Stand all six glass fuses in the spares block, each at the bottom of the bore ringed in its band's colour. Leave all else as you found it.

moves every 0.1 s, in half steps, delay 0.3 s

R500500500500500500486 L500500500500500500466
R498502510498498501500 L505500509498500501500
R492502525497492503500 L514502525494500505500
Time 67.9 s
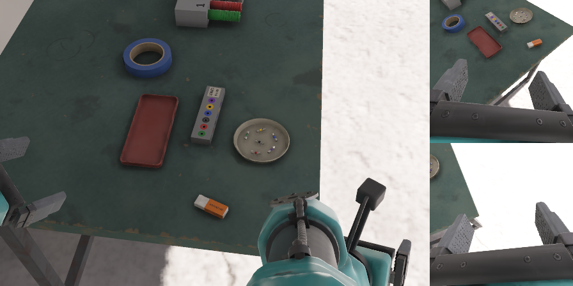C552 R545654326547561564588476458094 L431650354561547564559527424094

R483506551495484507500 L526504552487502509500
R476508576495474510500 L541504578479508510500
R471512596495468512500 L551504596477516507500
R469512603498464513500 L556504602474522504500
R469512605499462514500 L552504598476524500500
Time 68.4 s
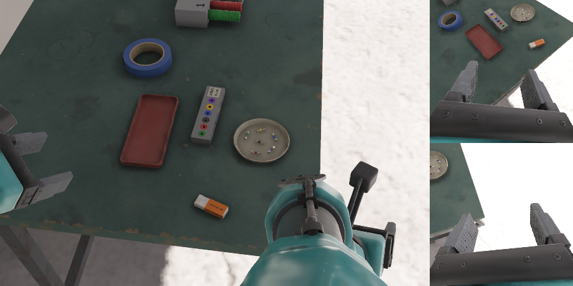C552 R542655337537565567593479469080 L437651365560555558556523420060

R468510601500462513500 L546500587480524498500
R468508598502462511500 L544498579485526495500
R466510605503460510500 L548500580486530493500
R464514612505458512500 L552502585489534493500
R462520619503458513500 L554502591490536495500
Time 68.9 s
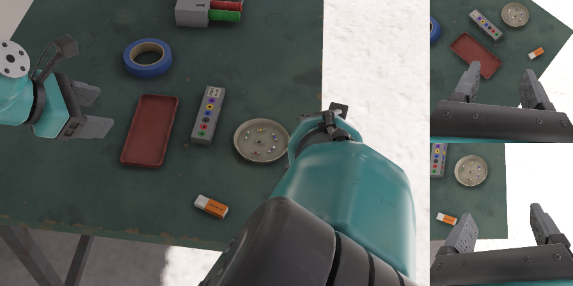C552 R534658364505568573599490503080 L450651389570564532537506407060

R463522616501460510500 L554502591492536494500
R466524602498464507500 L553504584496534495500
R473526589497470505500 L552504579499530498500
R483526560497482503500 L550502568503524503500
R489522533498492501500 L544502554505518503500
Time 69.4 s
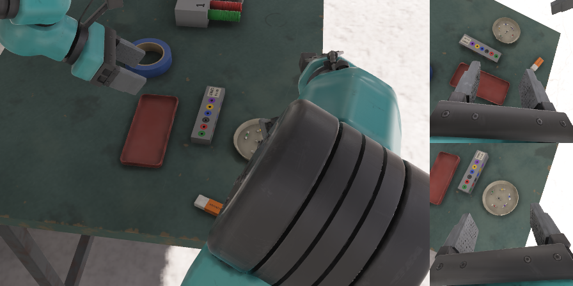C552 R525663394472566570592498538080 L465652413578563502505497400060

R495510512 L534500534504510502500
L525502520503504500500
R502498499 L515498508
hold
hold
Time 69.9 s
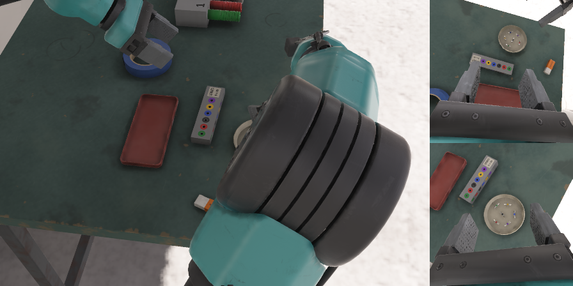C552 R522667403465567566589500546080 L475652425576564492490499400060

hold
R498502501503510503460 L490504503500500500466
R494506505505524506460 L477508510
R487510509507544508460 L459516517500498500500
R484516511502560509460 L452520520
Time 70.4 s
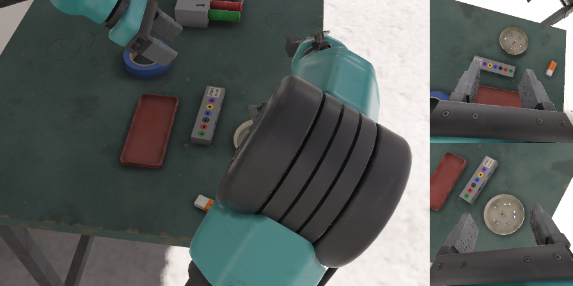C552 R522667403466567566589500546080 L476652426576564492490500400059

R481522511497570508460 L463520516500498500500
R479526513492574507460 L482514507
R475528514490580503500 L493506501
R473530515487586503500 L497502500
R472534513484592503500
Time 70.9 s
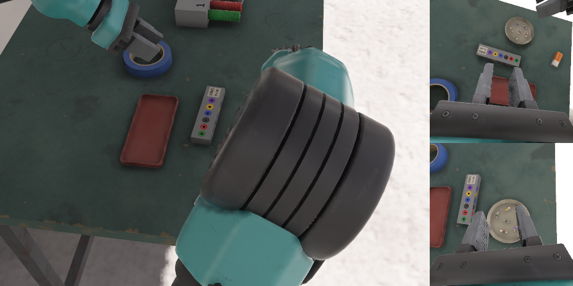C552 R518672406503565576599508490034 L466657430576564493492500400026

R471538512483592499500
R469540510489588493500
R469540510495578488500
R479534510501554489500
R491530511501530492500
